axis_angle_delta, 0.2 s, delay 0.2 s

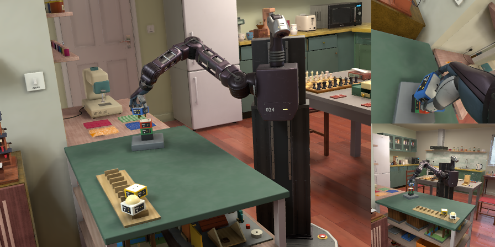R 127 -618 182, -2 7 -100, -26 -96 -6, 30, tips 11 6 105, 18 71 106, 6 28 66, -11 71 103, -17 32 45. Base. Camera 2017 115 667, -93 -26 -27, -24 97 -8

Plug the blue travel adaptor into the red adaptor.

position: -2.3 -0.1 0.6; rotation: 0.00 0.08 -1.00 18.9; gripper: 1.5; thumb: -0.1 0.9 0.0; index: 0.0 -0.4 0.0; middle: 0.0 0.0 0.1; ring: 0.0 -0.4 0.0; little: 0.0 -0.1 0.1
base: 0.0 0.0 0.0
